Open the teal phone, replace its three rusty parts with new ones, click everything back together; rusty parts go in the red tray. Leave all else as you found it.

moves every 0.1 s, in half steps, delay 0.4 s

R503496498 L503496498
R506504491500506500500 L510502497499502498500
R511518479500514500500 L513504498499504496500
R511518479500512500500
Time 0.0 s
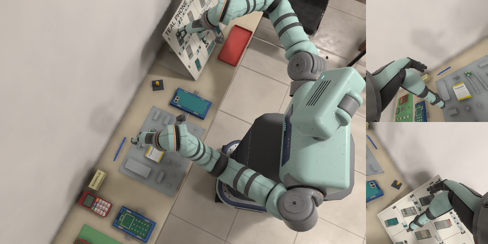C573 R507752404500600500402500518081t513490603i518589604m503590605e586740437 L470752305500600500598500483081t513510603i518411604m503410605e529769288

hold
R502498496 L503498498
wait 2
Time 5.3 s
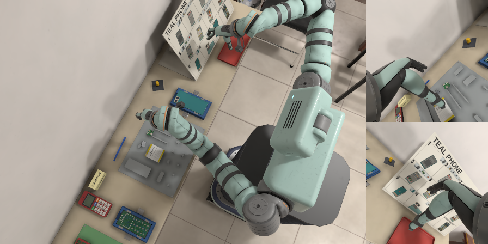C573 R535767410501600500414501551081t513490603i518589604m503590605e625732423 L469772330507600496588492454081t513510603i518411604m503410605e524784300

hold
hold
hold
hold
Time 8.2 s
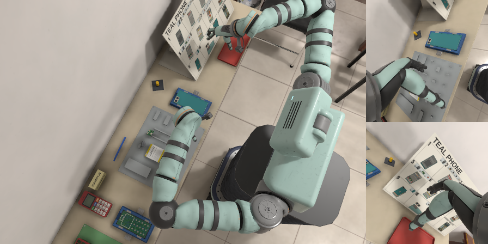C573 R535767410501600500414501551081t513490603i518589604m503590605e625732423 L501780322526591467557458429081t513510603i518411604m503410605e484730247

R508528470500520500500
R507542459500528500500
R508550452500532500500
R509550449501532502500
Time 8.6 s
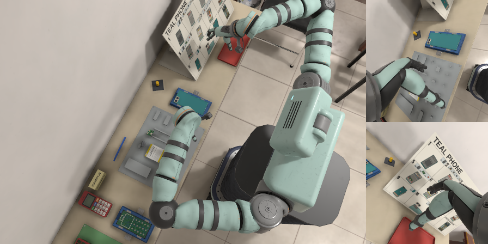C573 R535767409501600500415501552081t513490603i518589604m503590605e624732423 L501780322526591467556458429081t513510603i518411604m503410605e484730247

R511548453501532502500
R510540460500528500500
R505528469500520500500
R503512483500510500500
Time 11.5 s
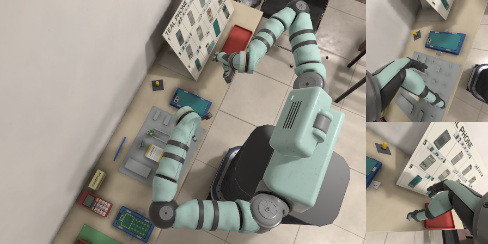C573 R537786393500600500442500581063t526505605i518589604m503572606e605742426 L501780322526591467556458429081t513510603i520411604m505410605e484730247

Rt500516484m500483485
Rm501485484
Rm500487483
Rm500492484
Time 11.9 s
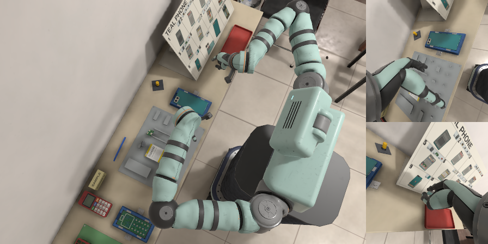C573 R537786393500600500442500581000t526558588i518589604m504545597e605742426 L501780322526591467556458429081t513510603i520411604m505410605e484730247

Rm500496487
R501498497m500500490 Lt500498501i500505501m500503500
R499500494500490500500m500502492 Lt500492501i500511501m500508500
R497502490500478500500m500503493 L499498503t500488501i500514501m500512500
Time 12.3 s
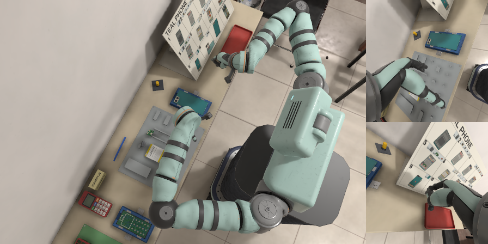C573 R537786393500600500442500581000t526568577i518589604m505526577e605742426 L501780322526591467556458429081t513510603i520411604m505410605e484730247

R498504487500470500500m500504494 L490500520504504503500t500489501i500512500m500512500
R498506486501466502500m500504494 L481506543509508505500t500491500i500511500m500512500
R496506487501464502500m500505495 L473510555512508506500t500495499i500511500m500512500
R495506485500464500500m500505495 L471512560512510506500t500497498i500511500m500512500
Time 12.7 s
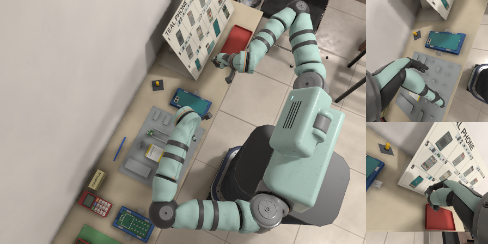C573 R537787392500600500437500578000t526568577i518589604m504525564e606743426 L501780322526591467556458429077t513507604i520419606m505416605e484730247

R497506484500464500500m500504497 L470510563512510507500t500493499i500505500m500511500
R497506484500464500500 L469510561512510507500t500489500i500504500m500505500
R497506484500464500500 L469510561513510509500t500489500m500503500
R497506484500464500500 L470510563515510508500t500489499i500508498m500506498
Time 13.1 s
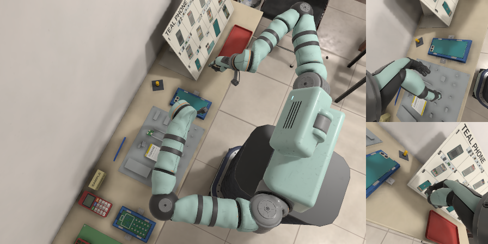C573 R536789389500600500419500559000t526568577i518589604m504531556e610746426 L496782332522593471554464424050t513495605i520434606m505431605e484734253

R497506484500464500500 L469512561514510506500t499500500i500501500m500501500
R495506485498464501500 L468512562512510507500t500499500i501500500m500501500
R495508485498464501500 L468512562513510509500i500497501m500498501
R497506484501464502500 L469512561515510508500
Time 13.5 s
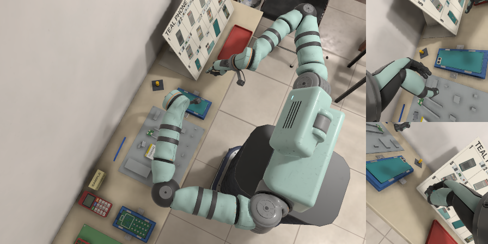C573 R535791386500600500406500535000t526568577i518589604m504534554e614747426 L489785347515596478549473417033t513485605i520439606m505439605e484740262

R497506484501464502500 L469510561514510506500t500499500
R497506484500464500500e499520498 L469510561512510507500
R498506486500470500500 L469510561513510509500
R499504489500478500500 L469512561515510508500
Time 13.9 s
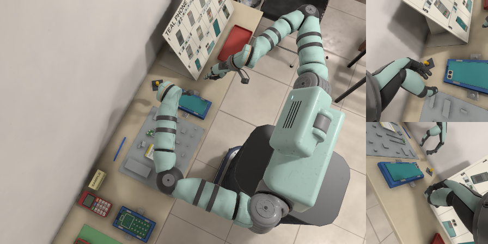C573 R534793384500600500400500508000t526568577i518589604m504534554e617749426 L482788362509598485543483412030t513483604i520440605m505440605e487746272

R499500494500488500500 L474516552514510506500
L480518541512508507500
L487524524507504505500
R500496496500500500500 L494528510
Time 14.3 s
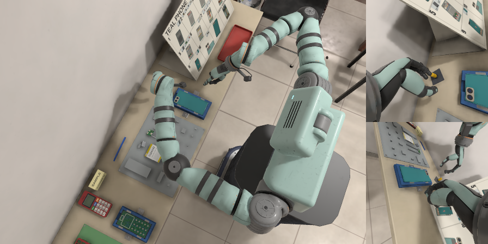C573 R533795381500600500401500483000t526568577i518589604m504534554e618752426 L474791376504600493537493407029t513482604i520440606m505440605e493750283

L499518503
hold
hold
hold
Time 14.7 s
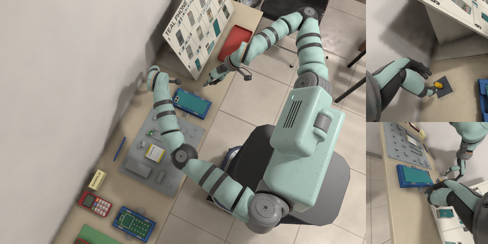C573 R533795381500600500402500480000t526568577i518589604m504534554e618752426 L470797385500600499532499405029t513482604i520440606m505440605e499753292

L500514496
L500534496
L498538496
L500534496
L502518495
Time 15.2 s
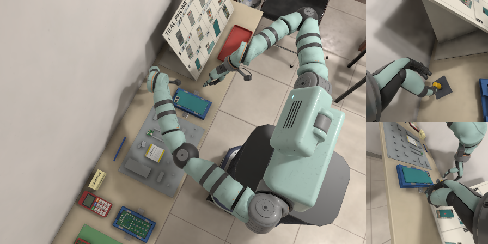C573 R532795380500600500402500480000t526568577i518589604m504534554e617753426 L470799385500600500532500405029t513482604i520440606m505440605e500755293

L502502495503500501500
hold
hold
Lt500497500i500504500m500503500
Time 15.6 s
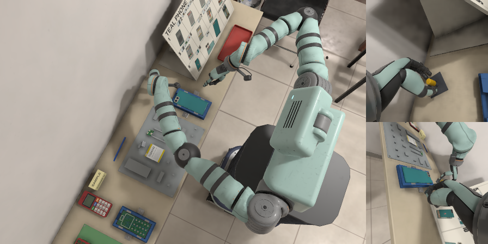C573 R532795380500600500402500480000t526568577i518589604m504534554e617753426 L470807385500600500532500405029t513482604i520440606m505440605e502759294

Lt500495500i500506500m500505500
Li500506500m500505500
Lt500496500i500507500m500505500
Lt500496500i500506500m500505500
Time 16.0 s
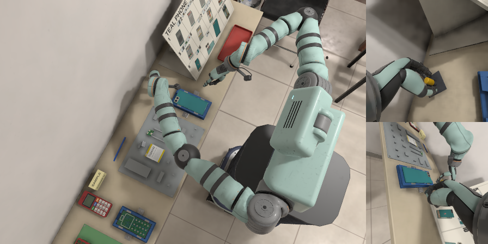C573 R532795380500600500402500480000t526568577i518589604m504534554e617753426 L469808385500600501532501405029t513482604i520440606m505440605e502759293

Lt500496500i500507500m500505500
Lt500496500i500507499m500505500
Lt500496500i500507499m500505500
Lt500501500i500502500m500505500
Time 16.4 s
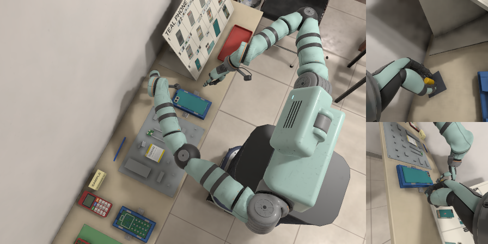C573 R532795380500600500402500480000t526568577i518589604m504534554e617753426 L470808385500600501532501405017t513477604i520448606m505446605e502759293

Lm500506500
Lt500494499i499503499m500502499
Lt501486496i498506497m500503497
Lt501482495i498508497m500504497
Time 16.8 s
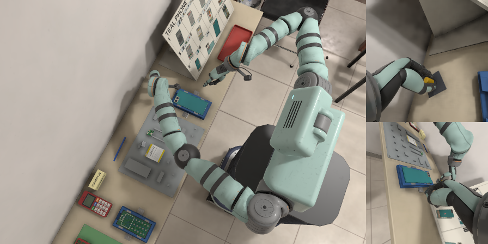C573 R532795380500600500402500480000t526568577i518589604m504534554e617753426 L470808385500600501532501405009t513474605i521454606m505452606e502759293

Lt501485495m499505497
Lm499506497
Lt502486496
Lt502487496
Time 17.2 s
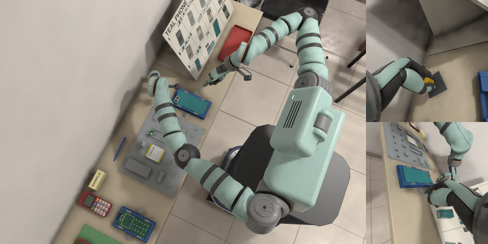C573 R532795380500600500402500480000t526568577i518589604m504534554e617753426 L470808385500600501532501405007t512473605i520454606m506453605e502759293

Rt500501498 L501492497
L503468496
L508440494
L530428488
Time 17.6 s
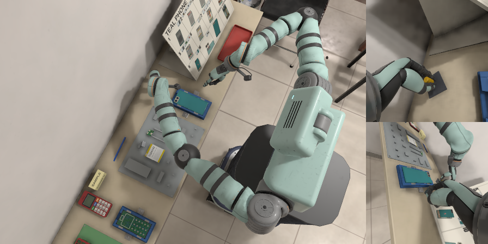C573 R532795380500600500402500480000t526568577i518589604m504534554e617753426 L470808385500600501532501405006t512472604i520454606m505453605e502759293

R506496499 L557432479
R518494509500504500500 L581458470t502486495i498509496e468484460
R533492522500510500500 L597484467t502484494i498510496m500507496
R546492536500514500500 L602496467499502498500t503482494i497510496m500508496
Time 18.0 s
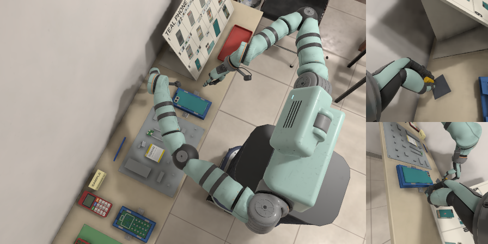C573 R532795381500600500402500480000t527568576i518589604m504534554e617753426 L471799385500600501532501405006t512472604i520454606m505453605e500757292

R553490541500516500500 L602498467t503481493i497510496m500509496
R548490535502514499500 L602498467
R535492523502510499500 L602498467i497511495
R517494512 L599500466
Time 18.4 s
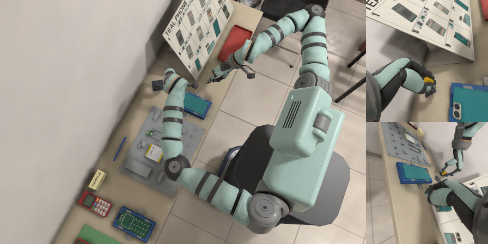C573 R537794384500600500401500485000t527568576i518589604m504534554e623748425 L489792379499600501532501405005t512472604i521455606m505453605e493753283

L598500469496500497500
R502498499 L585498473
L566496480
L538498486
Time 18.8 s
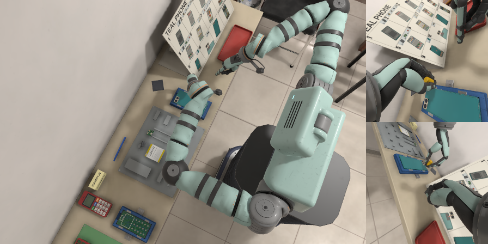C573 R546793391500600501400500494000t527568576i518589604m504534554e635729420 L511792372499600501532501405006t513472604i520455606m506453605e491753279

Lt502487496i499508497m499506497
hold
Li498508497
hold
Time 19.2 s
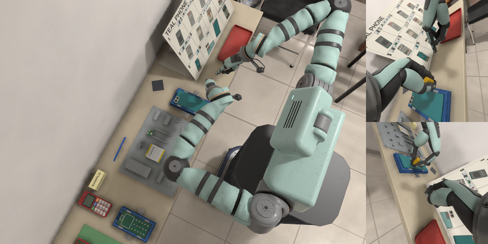C573 R547793392500600500400500494000t527568576i518589604m504534554e636728419 L527792367500600500532500405006t513472604i520455606m506453605e492751282

hold
hold
L502496499
hold
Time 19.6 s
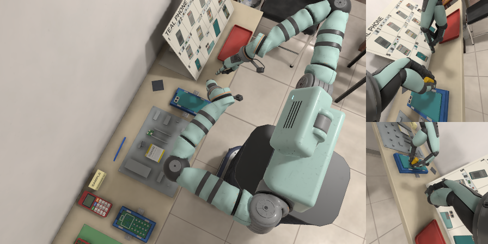C573 R546793391500600500400500494000t527568576i518589604m504534554e636728419 L527792366500600500532500405006t513472604i521455606m506453605e492751282

hold
L501498497
hold
B500504500
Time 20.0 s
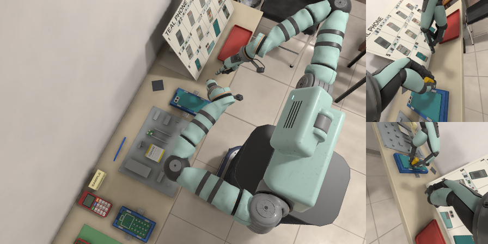C573 R547793391500600500400500494000t527568576i518589604m504534554e636728419 L527792367500600500532499405006t513472605i520455606m506453605e492751282

B501515500
B502525500
B502526500
B502516500
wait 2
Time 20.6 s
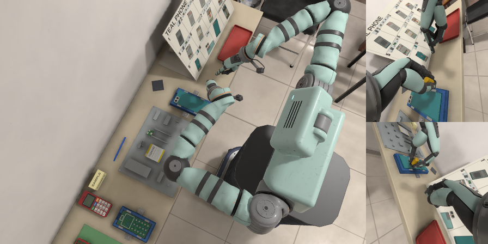C573 R546794390499600500400499494000t527568576i518589604m504534554e634728417 L527793366500600499532499405006t513472605i520455606m506453605e491751280

hold
hold
hold
hold
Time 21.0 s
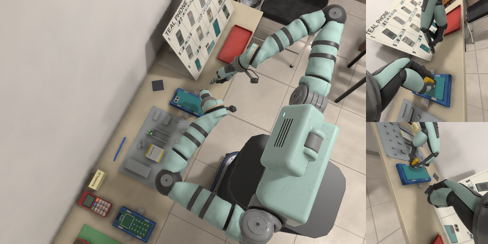C573 R540792381500600501400500494000t527568576i518589604m504534554e630728411 L521792356501600500532500405006t513472605i520455606m506453605e487751274

hold
hold
hold
L477500509
